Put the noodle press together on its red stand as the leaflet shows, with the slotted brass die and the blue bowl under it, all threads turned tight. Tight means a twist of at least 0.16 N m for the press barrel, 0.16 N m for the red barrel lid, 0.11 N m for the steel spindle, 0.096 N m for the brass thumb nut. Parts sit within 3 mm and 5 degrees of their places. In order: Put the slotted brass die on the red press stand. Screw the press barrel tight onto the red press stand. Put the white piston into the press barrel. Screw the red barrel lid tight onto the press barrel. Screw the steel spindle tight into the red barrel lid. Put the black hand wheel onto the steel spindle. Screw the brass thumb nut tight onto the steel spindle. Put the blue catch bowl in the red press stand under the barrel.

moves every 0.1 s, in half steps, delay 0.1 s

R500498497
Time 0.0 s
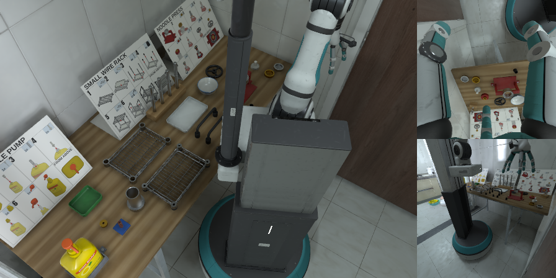C555 R620749533500600500401500510158t500410647i585472647m553573647r447573647l415472647e580630457

B500499503
B502496509
B503493518
R503500500 B505489527
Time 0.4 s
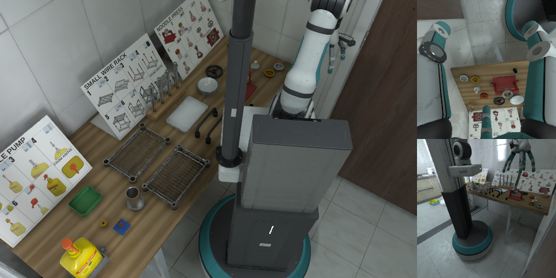C555 R618748534500600500400500508158t500410647i585472647m553573647r447573647l415472647e581630457

B507486536
B508483545
B509480552
B511477559
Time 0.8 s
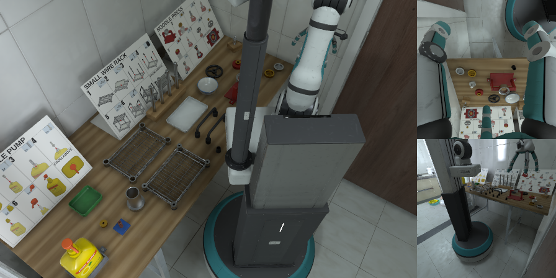C555 R611749542500600500400500496158t500410647i585472647m553573647r447573647l415472647e582630461

B513475565
B514473570
B514471575
B515470578
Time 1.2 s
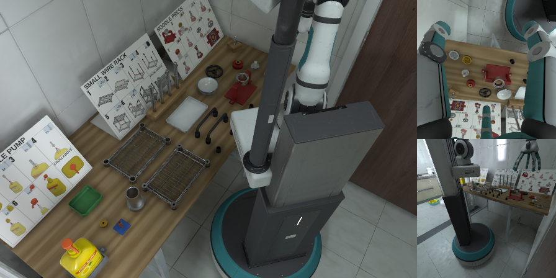C555 R596749554500600500403500476158t500410647i585472647m553573647r447573647l415472647e584630468

B516470580
B516469581
B516469582
B516469581
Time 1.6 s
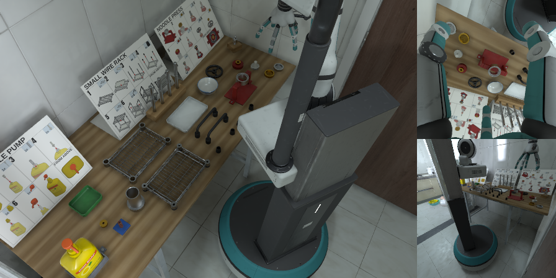C555 R575749563500600500411500454158t500410647i585472647m553573647r447573647l415472647e584630477

B515470578
B514471575
B514473571
B513475566
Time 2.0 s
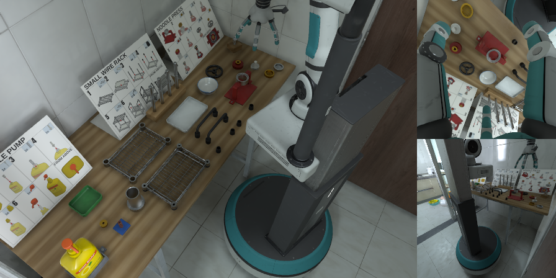C555 R554749568500600500425500434158t500410647i585472647m553573647r447573647l415472647e583630486

B511477559
B510480553
B508483546
B507486537
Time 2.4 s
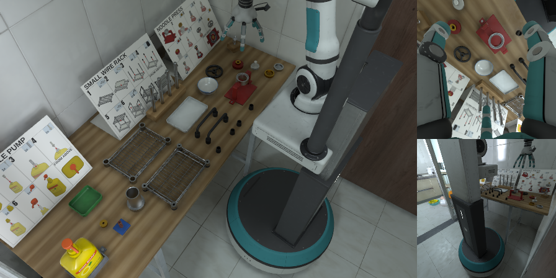C555 R537749567500600500437500422158t500410647i585472647m553573647r447573647l415472647e580630492

B505489528
B503492520
B502495511
hold
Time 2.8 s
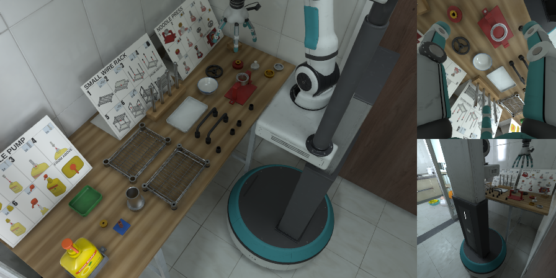C555 R530749566500600500444500417158t500410647i585472647m553573647r447573647l415472647e578630495

hold
hold
hold
hold
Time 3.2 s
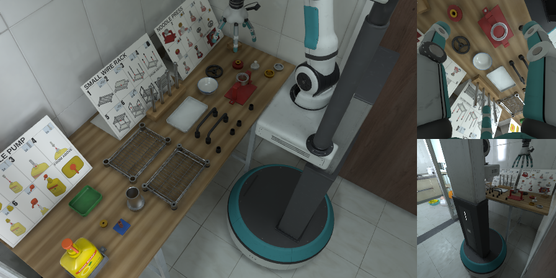C555 R530749566500600500444500417158t500410647i585472647m553573647r447573647l415472647e578630496

R519516505500506500500t500502500i498501500m499499500r501499500l502501500
R538536513500512500500t500505500i495502500m497496500r503496500l505502500
R556554523500520500500t500508500i492503500m495493500r505493500l508503500
R570568528502524501500t500510500i491503500m494492500r506492500l509503500
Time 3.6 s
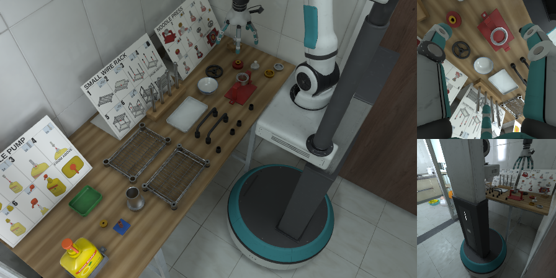C555 R535754568500600500439500421156t500414647i581474647m551570647r449570647l419474647e578631498

R577578532502526501500t500510500i491503500m494492500r506492500l509503500
R582580533500528500500t500507500i491503500m494492500r506492500l510503500
R582578533501528498500t500505500i490503500m494491500r506491500l510503500
R580580531501528498500t500505500i490503500m494491500r506491500l510503500
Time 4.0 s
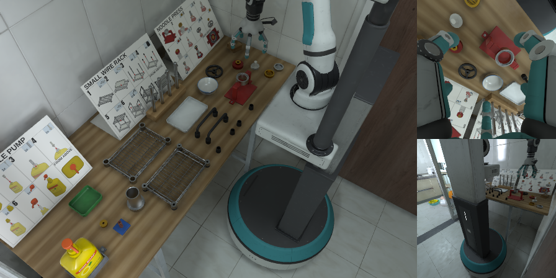C555 R551771576500600499424499435131t500426647i570477647m543559647r457559647l431478647e579635508

R580580531501528498500t500506500i490503500m494491500r506491500l510503500
R580580531503528500500t500507500i490503500m494491500r506491500l510503500
R580580531503528500500t500508500i489503500m493491500r507491500l511503500
R579580530500528500500t500508500i489503500m493491500r507491500l511504500
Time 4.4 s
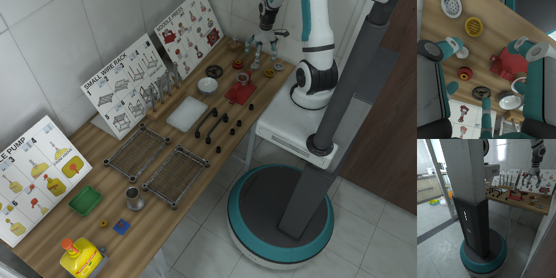C555 R568789583500600500412500453108t500433647i558481647m536548647r464548647l443481647e582643522

R567584526500528500500t500509500i489504500m493491500r507491500l511504500
R552586519501526498500t500509500i489504500m493491500r507491500l511504500
R532572511501520498500t500509500i490504500m494491500r506491500l510503500
R516552505503514500500t500509500i495502500m497495500r503495500l505502500
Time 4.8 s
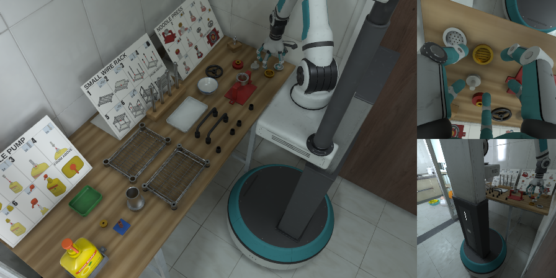C555 R582808588500600499404499471083t500444647i545485647m527538647r473538647l456486647e587655537

R507526501t500510500i496501500m498497500r502497500l504501500
R501506498
Rt500506500
Rt500503499i496501499m498497499r502497499l503501499
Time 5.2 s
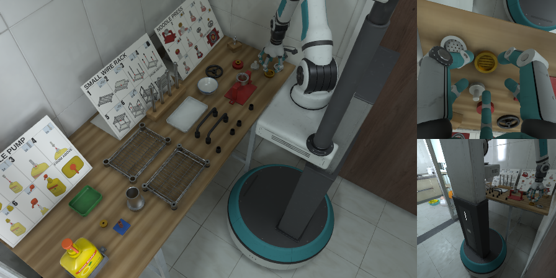C555 R583813589500600500403500476069t500455647i540487647m525534647r475534647l461487647e588661541

R501498498t500507498i491503497m494492497r506492497l509503497
Rt500502500i500500499m500500499r500500499l500500499
Ri503499501m502503501r499502501l497499501
R501496498
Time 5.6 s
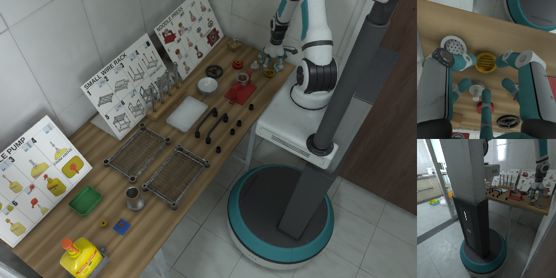C555 R583813589500600500403500475060t500460646i535488645m522530645r478530645l465488645e588660541

Rm501502501r499502501
Ri501500500
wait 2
R501520496
R501540496
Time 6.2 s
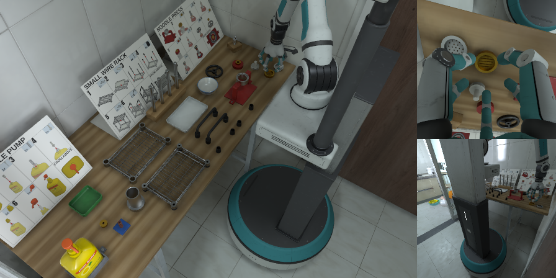C555 R583813589500600500403500475065t500459647i539487647m524533647r476533647l461487647e588660541

R501552496
R501552496
R501542498
R501528498
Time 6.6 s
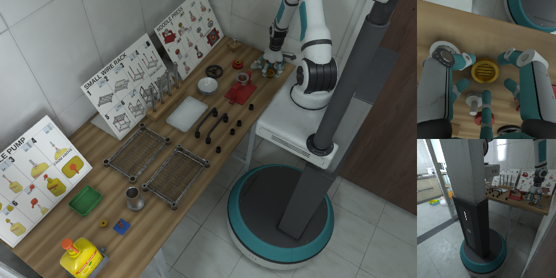C555 R583823589500600500403500475065t500459647i539487647m524533647r476533647l461487647e587668546

hold
R500502497
hold
hold
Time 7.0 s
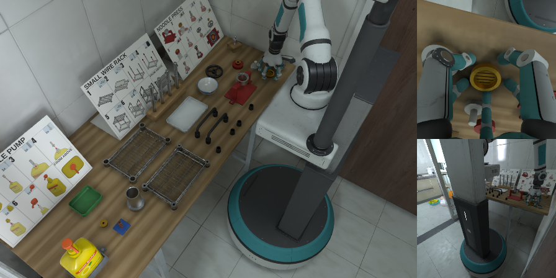C555 R583827589500600500403500475065t500459647i539487647m524533647r476533647l461487647e587671548

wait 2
Rt500504500i497501500m498497500r502497500l504501500
Rt500506500i495502500m497496500r503496500l505502500
Rm497496500r503496500l505502500
Rt500506500i495501500m497496500r503495500l505502500
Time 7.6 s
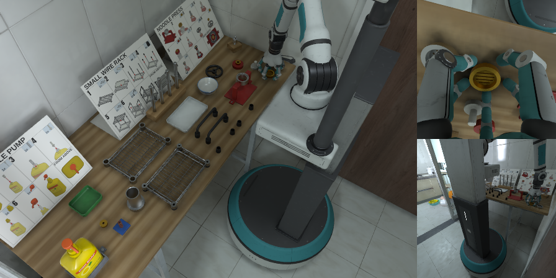C555 R583827589500600500403500475058t500463647i536489647m522530647r478530647l464488647e587671548

R501498498t500505500i495501500m497496500r503495500l505502500
Rt500506500i495501500m497496500r503495500l501500500
Rt500501500i495502500m497495500r500500499
Ri495502500m497495500r500500499
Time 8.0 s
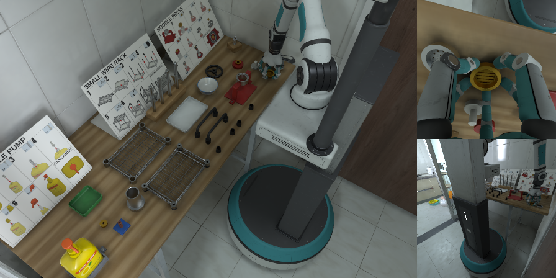C555 R583827589500600500403500475049t500468647i530490647m519526647r480527647l467489647e587671548

Ri495502500m499499499
Rt500503499i498501499m498497499r502497499l503501499
Rt500507498i495502497m496494497r505493498l509503497
Rt500510496i490503495m493489495r508489495l513504495
R500482497
R497454495500502500500l511504496
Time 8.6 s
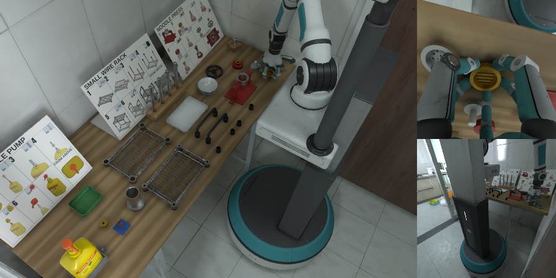C555 R583827589500600500403500475047t500469647i528491646m518524647r481527647l468489647e587671548

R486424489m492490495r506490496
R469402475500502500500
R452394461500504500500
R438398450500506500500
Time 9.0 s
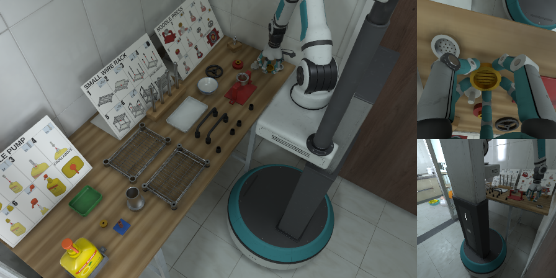C555 R580813586500600500403500477046t500469647i527491646m518524647r481527646l468489646e586659540

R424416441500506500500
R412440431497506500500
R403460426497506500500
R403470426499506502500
